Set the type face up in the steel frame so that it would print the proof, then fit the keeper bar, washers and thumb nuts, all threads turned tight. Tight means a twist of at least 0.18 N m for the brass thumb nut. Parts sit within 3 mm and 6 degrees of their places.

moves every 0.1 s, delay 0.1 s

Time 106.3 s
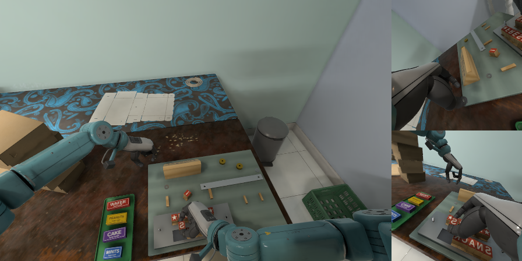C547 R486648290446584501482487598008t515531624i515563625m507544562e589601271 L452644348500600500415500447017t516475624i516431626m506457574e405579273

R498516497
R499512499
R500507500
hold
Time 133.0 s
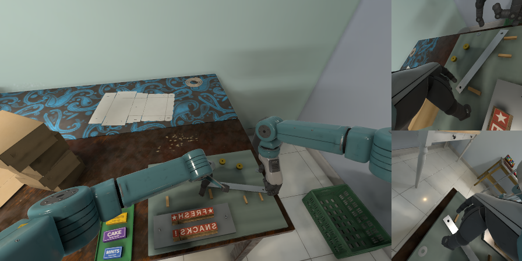C547 R561653331497598517515517403040t515508620i515583618m506544575e594569299 L507653329493598483469482407038t516490617i515417618m506456574e440587277

R501504499496506500500t501510487i501490490 L499503504504496501500t500490489i501510490
R501506498495507500500t501511492i501492496 L500506504505495502500t500497498i500499501
R501507498495507499500t499501499i500501500m500500499 L500508506506495502500t500496498i500501499m500500499
R501508498496506499500t500502499i500498500 L500508505506496502500t501495499i501505499m500501500
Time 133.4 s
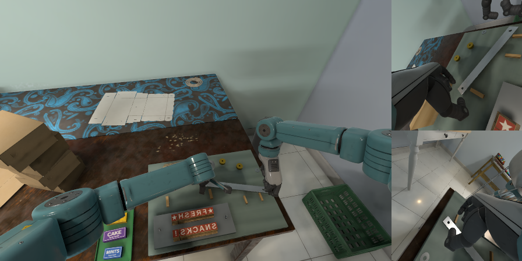C547 R562655330500599510504510401025t516519607i516574608m506544574e591571300 L506655332492599491477489403026t516481607i516424609m506456574e443588276

R501507499497506500500t500499499i500498499 L499507504505496502500i501502498m500500501
R501508499497506500500t500503498i501494498m500500499 L499508505505495503500i501503500m500500501
R502509498496506500500t500501500i500498500m500500501 L499510507506495503500t500501500i500502499m500499500
R501510498495507500500t500499500 L500511506506495503500t499500500i500504499m500500497
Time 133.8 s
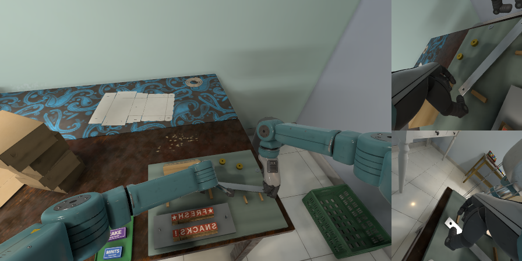C547 R562658330500600505497505400021t516520606i517570607m506544574e588573300 L506658334489599497483495402020t517477606i517428608m506456575e447589274

R502510499496507500500t500502500i500498500m500500499 L500511505505495502500t500499500i500502500m500500499
R501509499497505500500t501503500i500501500m500499500 L501509503504497501500t500499500i500502500
R501508499498503500500t500501500i500498499m500500499 L500507502i500499500m500500501
R500505500t501501500i500501500m500500501 L500504501501499501500i500499500m500500501
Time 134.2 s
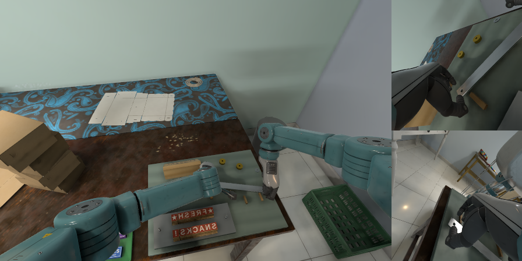C547 R563662329500600500489500401019t517522606i517570607m506543574e584577300 L506662336486599502488500401019t517477606i517430607m506456573e451590273

R500503500t500501500
L500501500
hold
hold
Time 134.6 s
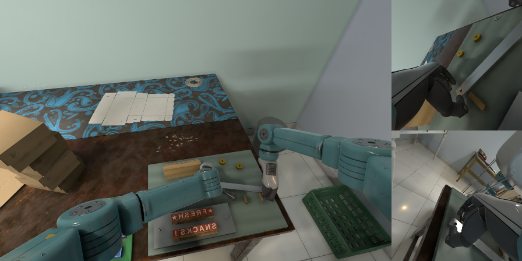C547 R563663329500600500488500401019t517523606i517570607m506544574e583577300 L506663336486599502489500401019t516477606i517429607m506456574e452590273

hold
hold
R500504501 L500505500
R500508500500500501500 L500509500500500499500
R500508500 L500508499
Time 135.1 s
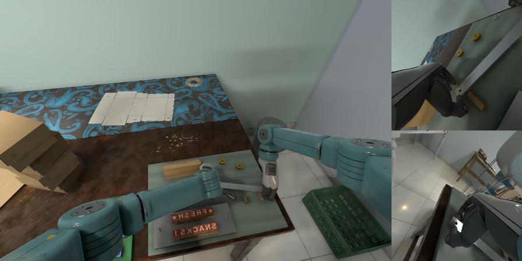C547 R563665329500600500489500401019t517523606i517570607m506544574e582578300 L506665336486599502489500401019t516477606i517429607m506456574e453591272

R500505500 L500505500
R500503500
R500502500 L500502500
hold
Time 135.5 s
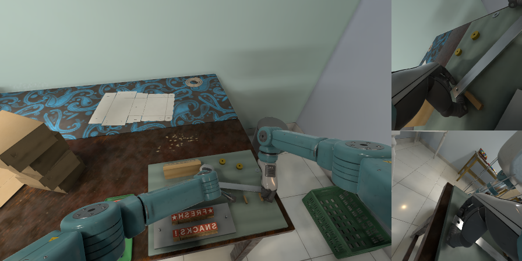C547 R563666329500600500488500401019t517523606i517570607m506544574e581579300 L506666336487599502489501401019t516477606i517430607m506456574e453591272

R500501500 Li500499501
Ri500501501
hold
Li500499502
Rt500505500i500495501 Lt501495500i500504501
Rt501511500i501490501 Lt501489500i501510501
Rt500502500i500499500m500500499 Lt500496500i500502500
R501502501500500500500t501503498i501497498m500500497 Lt500496498i501505498m500500497
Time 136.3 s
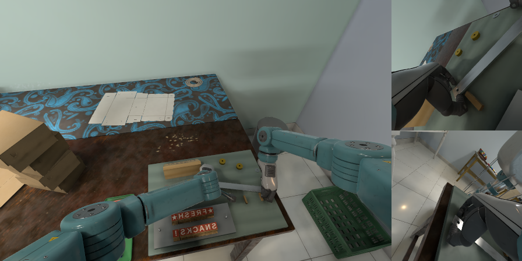C547 R563666329500600500489500401010t517529607i517566608m506544574e581579300 L506666336487599503488501401011t517471606i517434608m506456574e453591272

Rt500505497i501494496 Lt501494497i502507496
Rt501510496i502490496m500500497 Lt501493497m500500497
R500500500m500500497 Lt501491497i501509497m500500497
Rt501510497i502490497m500500497 Lt501491497i501510497m500500497
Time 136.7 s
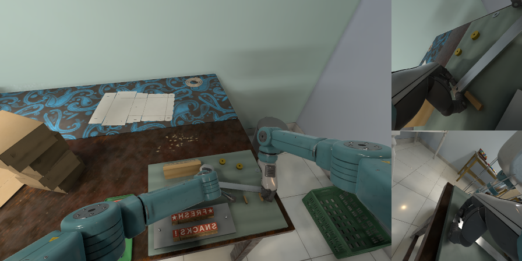C547 R563666329500600500488500401009t518530606i518565607m506544570e580579300 L506666336487599502489501401009t517470605i518434606m506456570e453591272

Rm500500497 Lm500500497
Rt501510496i501489496m500500497 Lt501490496i502511496m500500497
R500499500m500500497 L499500500m500500497
R500496500 L499497500e496497504
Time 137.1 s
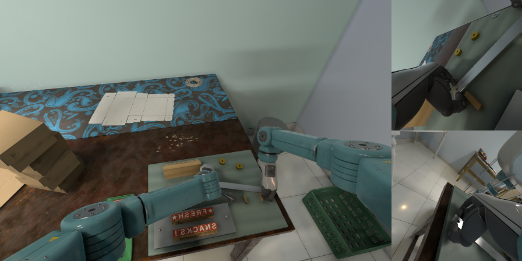C547 R563666329500600500489500401009t517530606i518565607m506544567e580579300 L506666336487599502488501401009t517470606i518435607m506456567e453591272

R499490500m500500497 L499491499m500500497
R498484498 L498485498
R495482495500499500500e516487501 L495482492499499500500
R491481490500498500500t501511495m500501498 L489481485499498500500m500499499
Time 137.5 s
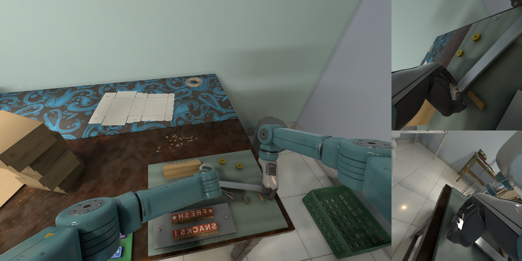C547 R562660328500600500489500401009t517530607i518565608m506544564e586575300 L505660334487599502489500401009t517470606i518435608m506456564e448590274

R484483484499496500500 L483483477500496500500
R479487478499495500500 L477487469500495500500
R475492475500494500500 L473492464500494500500
R472496475500494500500 L471497462500493501500e466508487
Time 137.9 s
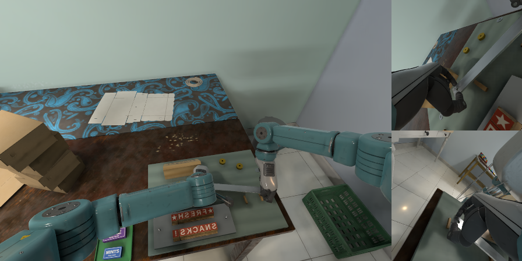C547 R555655321500600500495500400010t517530607i518565608m506545562e590572299 L498655324487599501494500400009t518470606i518435608m506455563e433593271

R470498476499493501500 L469499462499493501500
R469498477499493501500 L468499463499493500500
R467498479500493500500 L467500465499493500500
R466498482500493500500 L466500467500492501500
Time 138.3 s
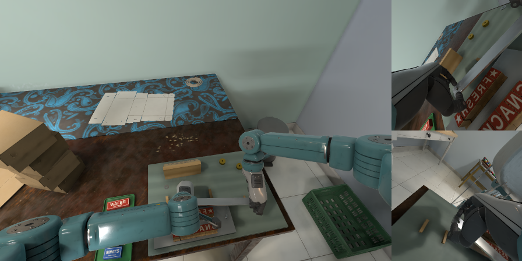C547 R540654310500600500507500400010t517530607i518565608m506545562e586575300 L483654307487599499506500400010t518470606i518435608m506455563e419597263

R467499485500493500500 L467500471500492501500e472502484
R470500487500494501500 L470501475499493501500
R475501490500495501500 L475502481499495500500
R482503493499496500500e483502504 L482503486500496500500
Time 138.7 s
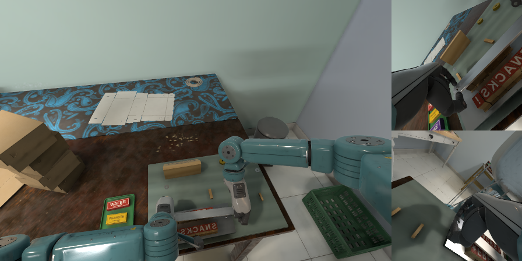C547 R529654305500600500515500401010t517530607i518565608m506545562e578578302 L472654296487599498515500401010t518470607i518435608m506455563e409598256

R490504496 L489503492
R496503500500499500500 L495504496
hold
hold
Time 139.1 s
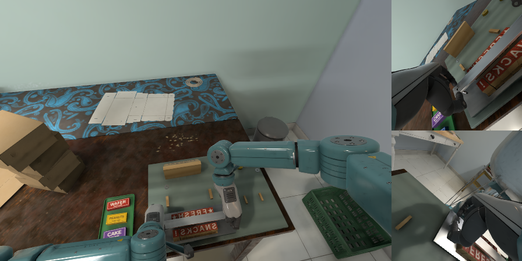C547 R524655303500600500518500402010t517530607i518565608m506545562e574578302 L468655293487599498517500402010t518470607i518435608m506455563e407598254

R501500500
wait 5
R501504500 L500503500
R501508500 L500505499
R500508500 L500505499
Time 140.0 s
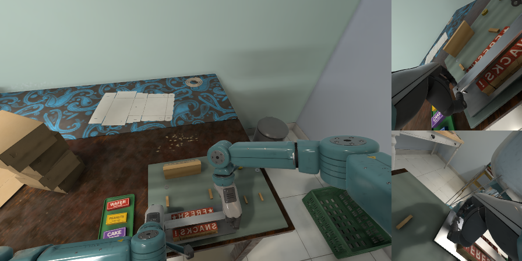C547 R525656303500600500518500402010t517530607i518565608m506545562e574579302 L468656293487599498517500401010t518470607i518435608m506455563e407598254

R500505500 L500504499
R500503500
L500504499499500500500
R501502500 L500504500
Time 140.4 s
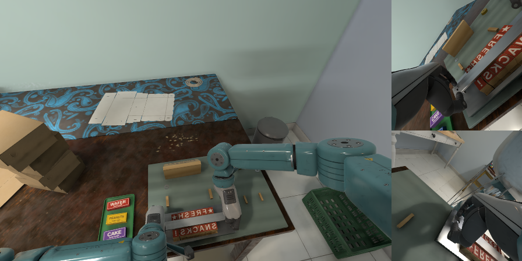C547 R525658303500600500518500402009t517530606i517565608m506545562e574579302 L468657293487599498517501402010t518470607i518436607m506455563e407598254

L501504500
R501502501
R500502501 L500504500
R499502501 L499503500
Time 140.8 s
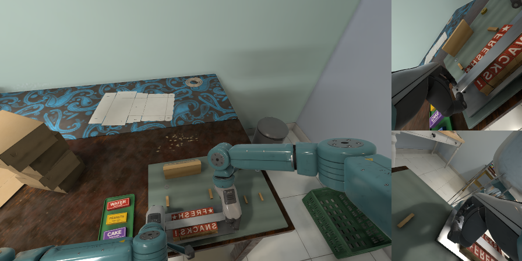C547 R525658304500600500518500402009t517531605i517565608m506545562e574579302 L468657294487599498517500402010t518471607i518436607m506455563e407598254

L498503500
R499501500 L498503499
R499501499 L498504498
R499501498t502509497i503488493 L499504498
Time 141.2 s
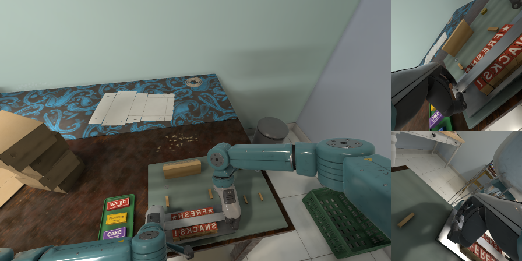C547 R524658304500600500518500402009t517530606i517565608m506545562e573580302 L467657293487599498517500401010t518471607i518436607m506455563e407598254

R501500498 L500501499
R502500499 L501500499
R503500500 L502500499
Rt501511495i501490495 L502500500
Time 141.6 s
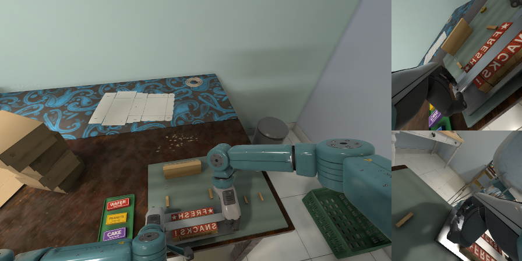C547 R525658303500600500518500402010t518529607i519564607m506545562e574580302 L468658293487599497517500402010t518470606i518436608m506455563e407599253

R502500501 L501500501
R501501501 L500500501
L499500501
hold
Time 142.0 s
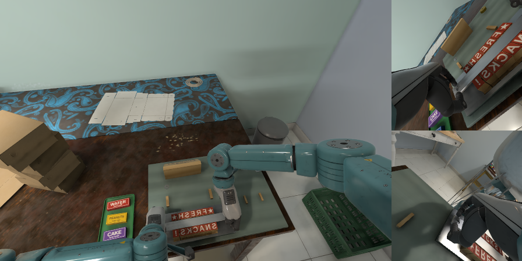C547 R525659303500600500518500402010t517530607i518564607m506545562e573580302 L468658293487599497517500402010t518470606i518436608m506455563e407599253

R500500500
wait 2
L500501500
R500502500 L499502500
R500504500 L499504500
